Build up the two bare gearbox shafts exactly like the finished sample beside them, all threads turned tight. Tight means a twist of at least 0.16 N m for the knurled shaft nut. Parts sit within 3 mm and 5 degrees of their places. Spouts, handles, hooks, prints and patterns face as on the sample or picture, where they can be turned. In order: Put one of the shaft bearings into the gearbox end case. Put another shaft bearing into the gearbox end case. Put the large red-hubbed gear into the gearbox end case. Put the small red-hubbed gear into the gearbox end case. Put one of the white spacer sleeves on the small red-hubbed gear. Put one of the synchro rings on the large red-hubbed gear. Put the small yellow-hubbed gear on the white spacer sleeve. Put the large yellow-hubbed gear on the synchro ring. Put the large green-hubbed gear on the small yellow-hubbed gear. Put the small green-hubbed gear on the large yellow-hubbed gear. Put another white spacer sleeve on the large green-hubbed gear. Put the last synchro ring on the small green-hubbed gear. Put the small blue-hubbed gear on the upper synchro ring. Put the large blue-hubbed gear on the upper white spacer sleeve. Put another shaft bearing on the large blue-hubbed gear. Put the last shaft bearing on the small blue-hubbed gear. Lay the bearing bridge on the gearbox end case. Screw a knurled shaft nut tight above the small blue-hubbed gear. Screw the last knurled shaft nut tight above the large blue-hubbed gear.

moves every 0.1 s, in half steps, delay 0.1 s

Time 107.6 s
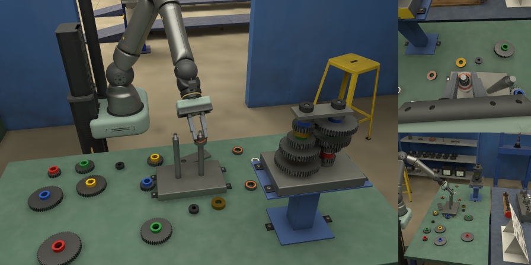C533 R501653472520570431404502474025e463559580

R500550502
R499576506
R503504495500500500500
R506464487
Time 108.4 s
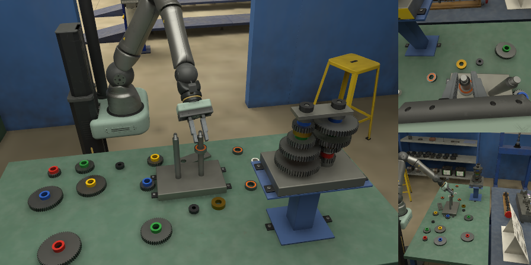C533 R501654471520569430404502474030e464559580

hold
R500500500
hold
hold
R500506502504500501500
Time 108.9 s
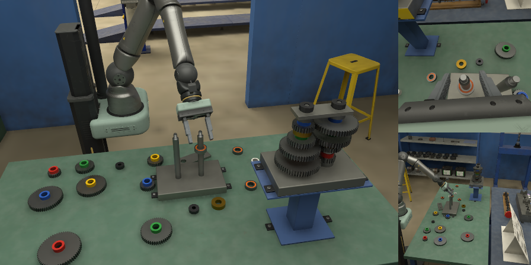C533 R501654471520569430404502474058e464559580

R499518506509500505500
R497528507509500505500
R497536507507500505500
R499534504
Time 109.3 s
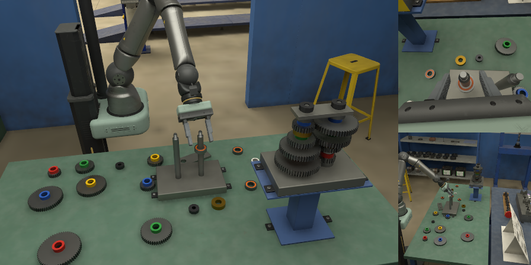C533 R501660472518574435403500474058e465560577

R500522502
R498512500
hold
hold
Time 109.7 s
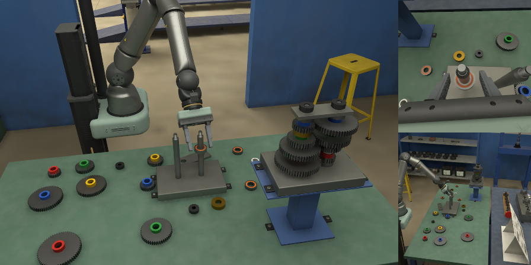C533 R501663472518574435403500474058e467561576

R502498500502500500460
R502500500502500500460
R500500500500500500460
R500500500500500500490
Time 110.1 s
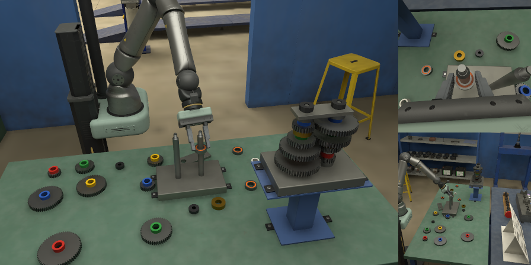C533 R501663473518574435403500474040e466561575

R500500500500500500490
R500500500498500500490
R500498500496500499500
R500498500496500499500
R500498500496500499500
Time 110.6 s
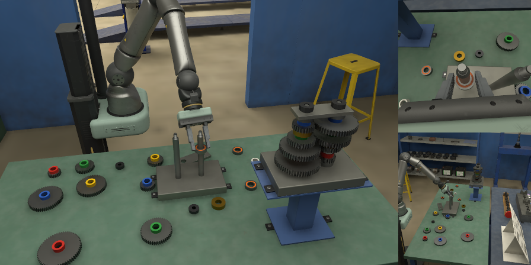C533 R501663472518573434404500474040e467561576

R500498500496500499500
hold
R498498500498500500500
hold
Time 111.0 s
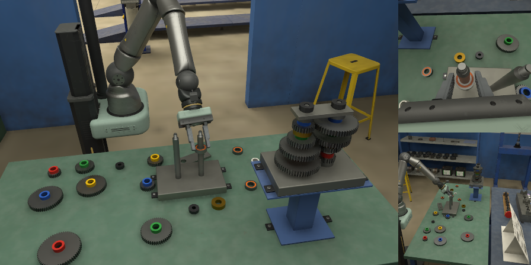C533 R501663472518571432404500474040e467562577

hold
R500502500
R500516500
R500536500
